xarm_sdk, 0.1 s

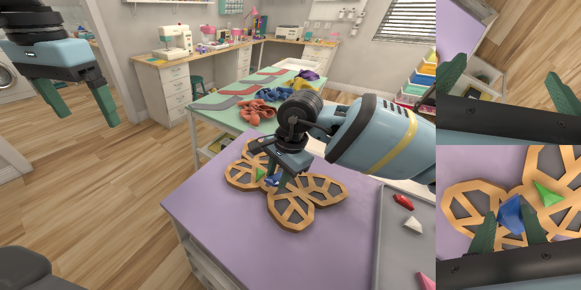R 538 -55 79, 0 -1 -100, 73 68 -1, 35. L 414 335 286, 0 0 -100, 0 100 0, 110. Base. Head 16 40. Camera 220 23 441, 73 21 -65, 27 -96 0
right.set_servo_cartesian([538.3, -55.2, 78.6, -179.6, 0.3, 133.1])
right.set_gripper_position(273)
left.set_servo_cartesian([413.6, 335.3, 286.0, 179.9, 0.0, -180.0])
left.set_gripper_position(850)
base.move(0.0, 0.0, 0.0)
head.move(15.8, 40.3)

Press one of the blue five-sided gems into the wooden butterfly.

right.set_servo_cartesian([549.4, -1.2, 73.1, -179.8, 0.3, 143.3])
right.set_gripper_position(207)
left.set_servo_cartesian([413.6, 335.6, 285.9, 180.0, 0.0, -180.0])
base.move(-0.1, -0.1, 0.0)
